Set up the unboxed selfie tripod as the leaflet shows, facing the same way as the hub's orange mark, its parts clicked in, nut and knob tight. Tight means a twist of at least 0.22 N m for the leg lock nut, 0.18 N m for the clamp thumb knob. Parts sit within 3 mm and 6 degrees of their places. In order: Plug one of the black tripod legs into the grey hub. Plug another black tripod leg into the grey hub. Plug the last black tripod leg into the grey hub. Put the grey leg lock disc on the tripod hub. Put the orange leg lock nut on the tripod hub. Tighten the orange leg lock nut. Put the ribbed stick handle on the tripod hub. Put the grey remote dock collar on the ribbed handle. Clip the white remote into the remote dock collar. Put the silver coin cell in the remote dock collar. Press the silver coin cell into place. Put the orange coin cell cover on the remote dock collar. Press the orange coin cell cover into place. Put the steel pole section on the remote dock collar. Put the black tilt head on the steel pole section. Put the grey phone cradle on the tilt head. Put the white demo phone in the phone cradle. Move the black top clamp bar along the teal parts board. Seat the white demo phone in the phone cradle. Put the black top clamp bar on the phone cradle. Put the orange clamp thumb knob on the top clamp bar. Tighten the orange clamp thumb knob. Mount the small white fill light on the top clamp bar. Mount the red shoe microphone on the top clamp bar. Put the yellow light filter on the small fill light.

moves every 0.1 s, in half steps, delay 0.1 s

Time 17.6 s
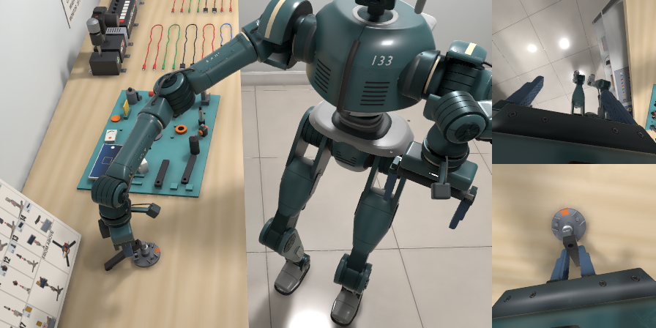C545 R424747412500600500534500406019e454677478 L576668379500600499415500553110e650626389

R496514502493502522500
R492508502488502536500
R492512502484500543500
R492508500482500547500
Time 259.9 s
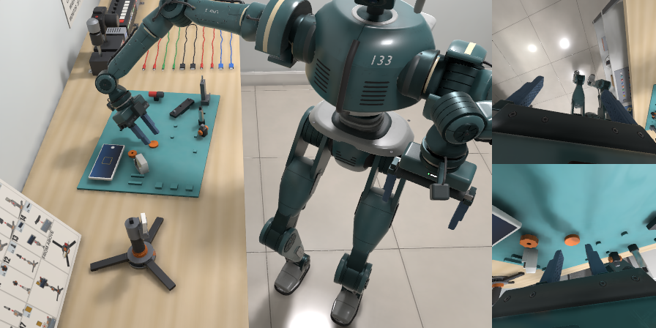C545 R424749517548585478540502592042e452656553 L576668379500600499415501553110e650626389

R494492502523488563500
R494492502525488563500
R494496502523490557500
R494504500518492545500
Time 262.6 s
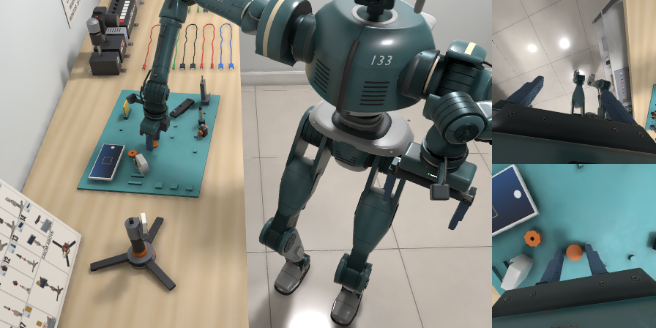C545 R424755517481598506527499596042e456646559 L576668379500600499415500553110e650626389

R500512500
R500500500
hold
hold
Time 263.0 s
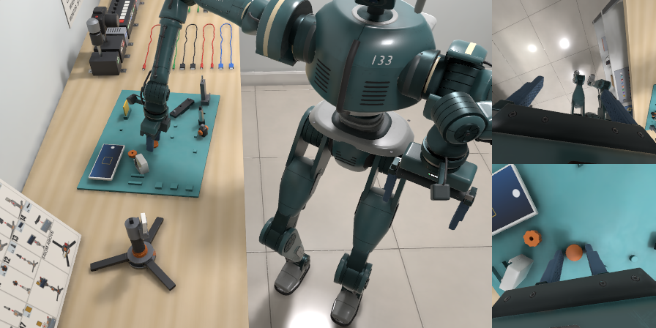C545 R424756517481598506527500596042e456646559 L576668379500600499415500553110e650626389

hold
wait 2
R500498502
R500496502500500502460
R500496502500500502460
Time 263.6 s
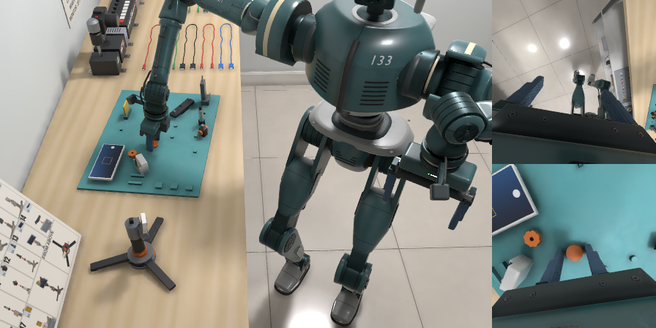C545 R424756517481598506527499596042e456646559 L576668379500600499415500553110e650626389

R500500500500500500460
R500500500500500500467
hold
hold
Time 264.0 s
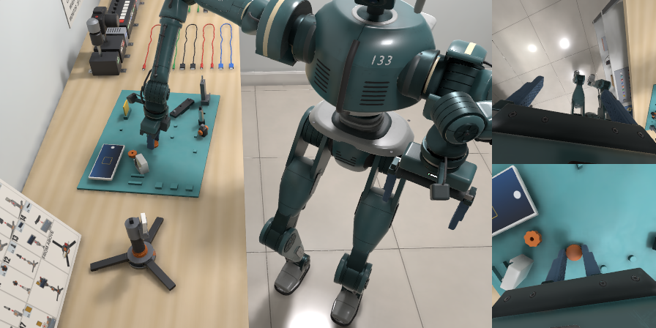C545 R424755517480598506527500596029e456646559 L576668379500600499415500553110e650626389

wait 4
R500490500
R500480496
R505466480500492502500
R510458458502484508500
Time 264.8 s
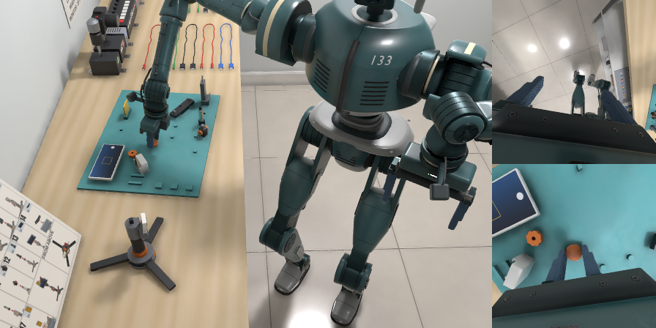C545 R424753517480598506527500596029e457645560 L576668379500600499415500553110e650626389

R515458427503470516500
R521464395503458522500
R518468375503452528500
R512468364500452536500
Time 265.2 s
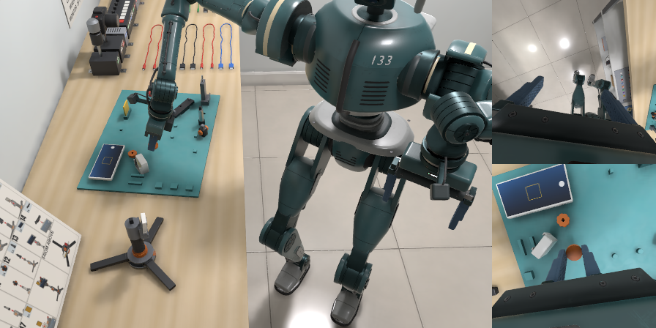C545 R428744499467594501502499600029e454649556 L576668379500600499415501553110e650626389

R506466358498452546500
R502466360496456552500
R504466362495460558500
R506468366495466564500e482592409
